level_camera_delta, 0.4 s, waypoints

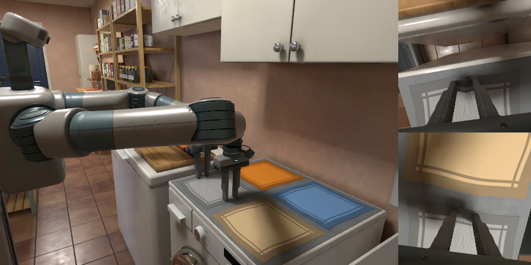R 117 490 865, 0 100 0, -87 0 -49, 34. L 15 490 1054, 0 100 1, 88 0 48, 34. Base. Camera 505, 0 27 96, 100 0 0

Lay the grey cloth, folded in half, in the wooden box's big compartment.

R501503500501499500494 L500504500500500500494 B500500500
